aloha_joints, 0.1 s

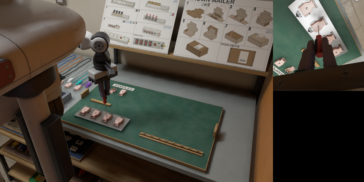R joints -71 108 82 137 71 82 -135, 559 -3 969, -1 0 -100, -94 35 0, 15. Torso joints 632. Base. Camera -130 -481 1505, 76 37 -54, 43 -90 0
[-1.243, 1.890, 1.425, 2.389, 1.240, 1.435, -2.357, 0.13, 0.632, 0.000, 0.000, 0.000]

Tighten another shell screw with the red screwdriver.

[-1.239, 1.885, 1.443, 2.392, 1.256, 1.426, -2.359, 0.05, 0.632, 0.000, 0.000, 0.000]
